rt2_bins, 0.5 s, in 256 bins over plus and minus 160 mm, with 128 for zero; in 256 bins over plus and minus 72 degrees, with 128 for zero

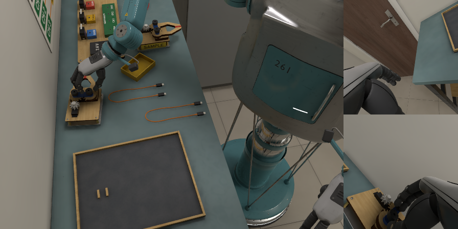R 418 -536 92, 27 -15 -95, 82 -47 31, 30, tips 15 24 125, 24 69 125, 7 69 125. L 393 194 150, 0 0 -100, -100 0 0, 96, tips 15 12 123, 21 -106 124, 4 -106 125. Base. Camera 742 67 814, -46 -36 -81, -62 79 0

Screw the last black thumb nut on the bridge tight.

0 135 119 128 128 128 128 174 128 128 128 128 128 128 128 128 128 128 128 128 128 128 128 0 128 128 128 128 128 128 128 128 128 128 128 128
